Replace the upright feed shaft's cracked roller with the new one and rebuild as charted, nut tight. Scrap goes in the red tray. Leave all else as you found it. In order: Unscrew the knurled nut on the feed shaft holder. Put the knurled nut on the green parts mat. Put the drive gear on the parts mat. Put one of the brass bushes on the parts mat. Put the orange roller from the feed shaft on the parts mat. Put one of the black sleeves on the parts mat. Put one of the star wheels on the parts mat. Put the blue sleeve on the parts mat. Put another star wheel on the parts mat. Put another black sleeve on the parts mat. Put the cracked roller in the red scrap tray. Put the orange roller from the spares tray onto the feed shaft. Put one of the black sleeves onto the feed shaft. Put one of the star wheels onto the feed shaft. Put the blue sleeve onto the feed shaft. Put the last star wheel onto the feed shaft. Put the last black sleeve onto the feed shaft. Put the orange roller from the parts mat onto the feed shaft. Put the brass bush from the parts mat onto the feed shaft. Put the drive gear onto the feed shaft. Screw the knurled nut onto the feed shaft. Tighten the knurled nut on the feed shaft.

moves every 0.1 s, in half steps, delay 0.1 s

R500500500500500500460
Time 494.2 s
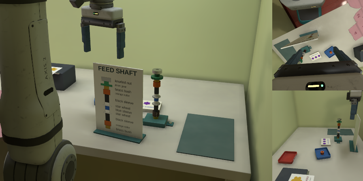C522 R478559474500600500416500555110e456489384

R514496504500520500460
R537490510500552500460
R558490516500578500460
R572494518500592500460
R570500514500594500461
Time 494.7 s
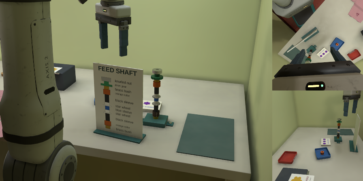C522 R487557476500600500447500585084e458489387

R563506512500592500500
R556508508500592500500
R548510505499596498500
R546514503499598498500
R544516504499598498500
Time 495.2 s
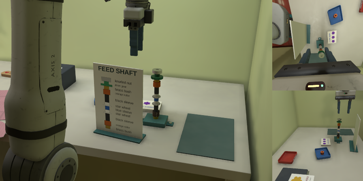C522 R503559479500600500532500595050e462490395

R546520503500600500500
R545520502502600499500
R542522500502594499500
R538520500499584498500
R527516499499558498500
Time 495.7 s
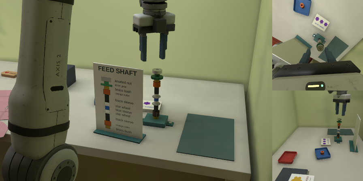C522 R515565479500600501594500533050e467491400

R513508500500528500500
hold
hold
hold
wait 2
R499516498
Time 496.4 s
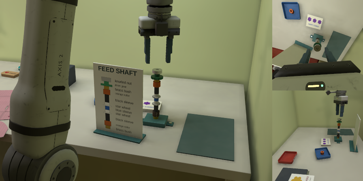C522 R517566479500600500599500514050e468492402

R499530496
R499534496500502500500
R499528498500502500471
R499518498
hold
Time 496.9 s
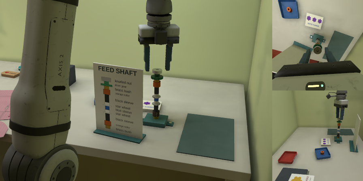C522 R517573479500600500599500514050e469492402

hold
R500500500
hold
hold
hold
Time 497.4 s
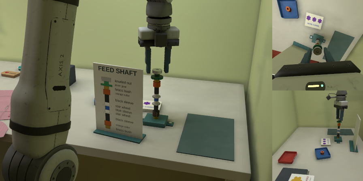C522 R517574479500600500599500514038e469492403

hold
hold
R500500500500456500500
R500500500500412500493
R500500500500394500500
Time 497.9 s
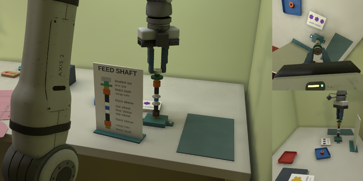C522 R517574479500600500594500534027e469492403

R500500500500392500500
R500500500500392500500
R500500500500392500500
R500500500500392500500
R500500500500394500500
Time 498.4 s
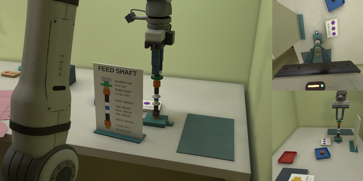C522 R517574479500600500522500598027e469492403

R500500500500394500500
R500500500500392500500
R500500500500392500500
R500500500500394500500
R500500500500394500500
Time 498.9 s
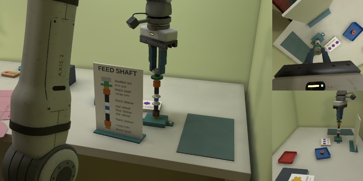C522 R517574479500600500430500571027e469492403

R500500500500392500500
R500500500500392500500
R500500500500394500500
R500500500500394500500
R500500500500392500500
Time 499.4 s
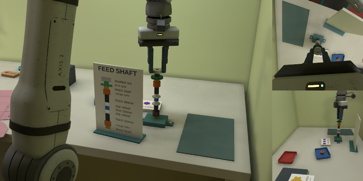C522 R517573479500600500402500480027e469492402

R500500500500392500500
R498500501500394500500
R498500501498394501500
R498500501498392501500
R498500501500392500500
